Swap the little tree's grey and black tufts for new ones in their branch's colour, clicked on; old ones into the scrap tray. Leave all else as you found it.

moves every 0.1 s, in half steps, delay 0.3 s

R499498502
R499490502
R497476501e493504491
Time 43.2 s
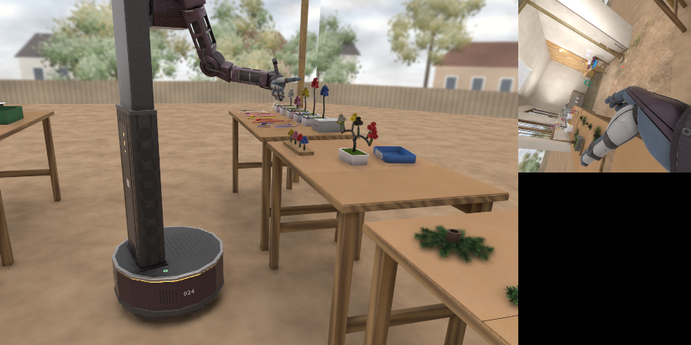C517 R528520584566489426434538435081t513490603i518589604m503590605r489590602l476588586e453504646

R497470501e491506485
R497470501e492506488
R497478501e496504494
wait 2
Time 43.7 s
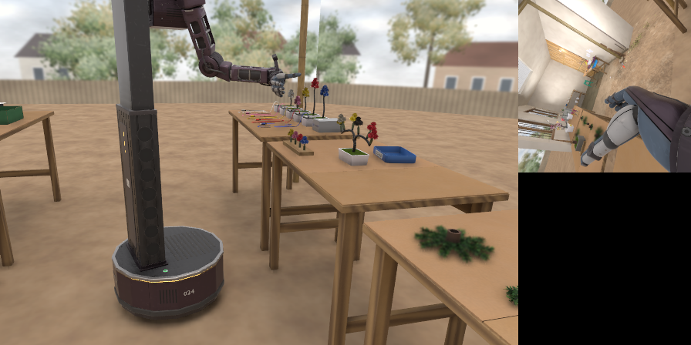C517 R528516584566489426434538435081t513490603i518589604m503590605r489590602l476588586e452505644

hold
hold
hold
R499498502
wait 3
B501498501
B504492504
B509483509
B514474514
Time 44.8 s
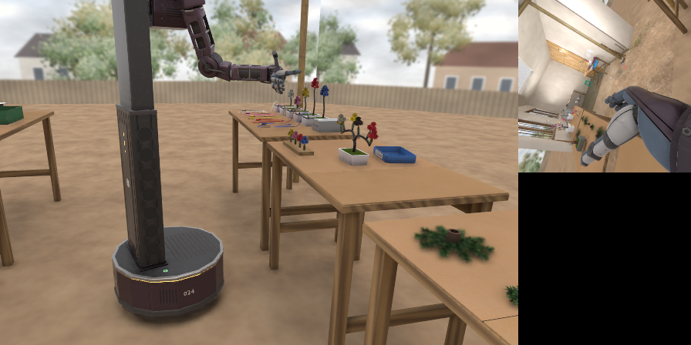C517 R528514585566489426434538435081t513490603i518589604m503590605r489590602l476588586e451505644

B519466518
B523459521
B526453524
R501500503 B528448527
B531444529
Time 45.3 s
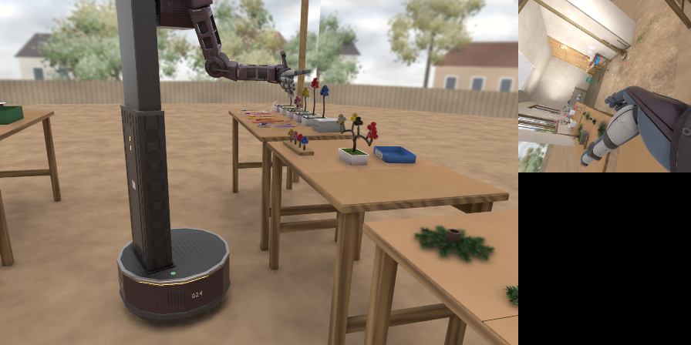C517 R539513584569489428436538433081t513490603i518589604m503590605r489590602l476588586e461505640

B534440532
B535439532
B535437533
B534438532
B534440532
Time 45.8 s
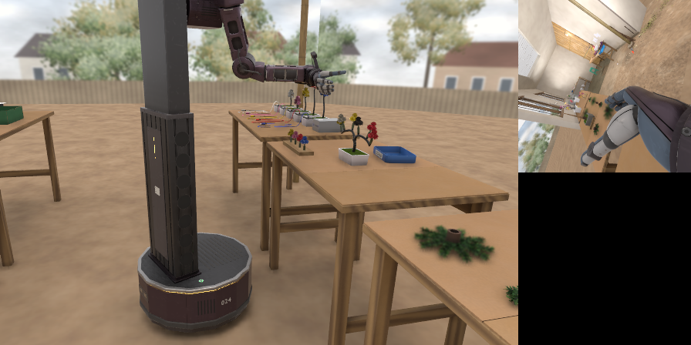C517 R573514583576489435443538427081t513490603i518589604m503590605r489590602l476588586e490505631

B533442531
B529447528
B527451526
B523458522
B520464519
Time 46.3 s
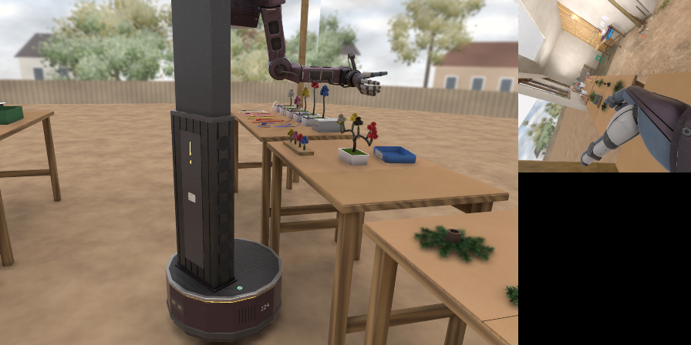C517 R613514586583489445452538421081t513490603i518589604m503590605r489590602l476588586e523505624

B515472515
B511480510
B506489505
hold
hold
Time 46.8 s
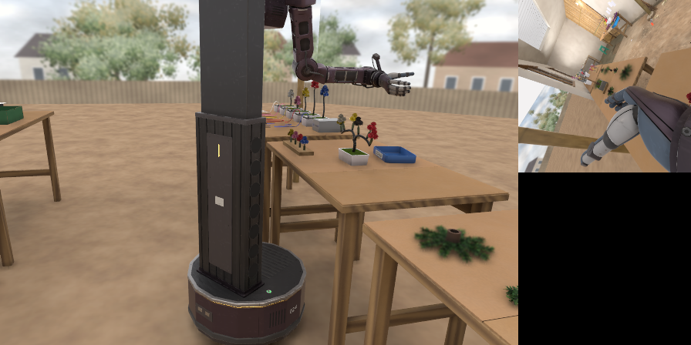C517 R638514591587489451458538417081t513490603i518589604m503590605r489590602l476588586e546505622

hold
hold
hold
hold
hold
